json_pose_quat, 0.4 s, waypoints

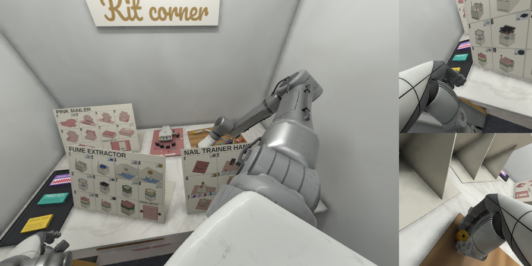R 377 -480 27, 0 0 -100, 49 87 0, 18, tips 15 31 134, 25 66 135, 7 66 135, -11 43 67. L 469 134 133, 0 0 -100, -100 0 0, 104, tips 9 10 133, 25 -112 135, 6 -113 135, -11 -113 131. Base. Head -53 41. Camera 104 -70 659, 45 -60 -66, -80 -61 0
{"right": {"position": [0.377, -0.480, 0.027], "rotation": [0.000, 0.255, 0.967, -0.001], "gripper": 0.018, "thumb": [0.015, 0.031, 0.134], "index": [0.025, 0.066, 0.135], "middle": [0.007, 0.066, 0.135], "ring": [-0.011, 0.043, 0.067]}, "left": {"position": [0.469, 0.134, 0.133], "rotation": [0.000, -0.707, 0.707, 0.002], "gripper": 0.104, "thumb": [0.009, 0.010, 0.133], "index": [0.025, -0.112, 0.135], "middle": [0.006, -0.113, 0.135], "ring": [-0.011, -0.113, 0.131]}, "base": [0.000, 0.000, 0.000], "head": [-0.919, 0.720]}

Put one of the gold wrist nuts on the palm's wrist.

{"right": {"position": [0.397, -0.480, 0.085], "rotation": [-0.002, 0.254, 0.967, -0.002], "gripper": 0.004, "thumb": [0.017, 0.046, 0.130], "index": [0.025, 0.060, 0.133], "middle": [0.007, 0.060, 0.133], "ring": [-0.011, 0.045, 0.062]}, "left": {"position": [0.468, 0.134, 0.133], "rotation": [0.000, -0.707, 0.707, 0.001]}, "head": [-0.917, 0.721]}
